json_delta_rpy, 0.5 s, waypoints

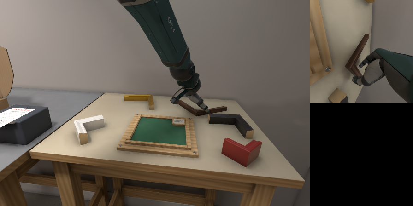R 775 -299 27, 21 -65 -73, 90 41 -11, 22, tips 15 21 125, 15 72 126, 6 44 74. Camera 98 -302 296, 89 28 -36, 31 -95 2

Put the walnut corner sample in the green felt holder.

{"arm": {"position": {"x": 0.5, "y": -0.2, "z": -9.9}, "grip": 0.00, "thumb": {"thumb_x": 0.1, "thumb_y": 10.7, "thumb_z": 0.0}, "index": {"index_x": -1.0, "index_y": -7.6, "index_z": -0.7}, "middle": {"middle_x": 0.0, "middle_y": 0.2, "middle_z": -0.7}}}
